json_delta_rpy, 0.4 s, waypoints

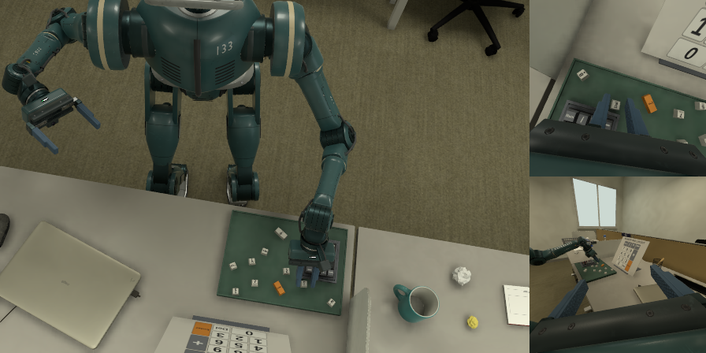R 284 -285 1016, 68 73 -7, 72 -65 25, 110. L 577 287 796, 53 -4 -85, -7 -100 0, 27. Base. Camera 889 55 2117, -42 9 -90, 2 100 9

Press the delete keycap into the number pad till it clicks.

{"right": {"position": {"x": -0.1, "y": 0.0, "z": -0.1}}, "left": {"position": {"x": 1.6, "y": -0.7, "z": -2.5}, "rotation": {"roll": 0.0, "pitch": 0.1, "yaw": 0.1}}, "base": {"forward": -0.1, "left": 0.2, "turn_left": 0.0}}
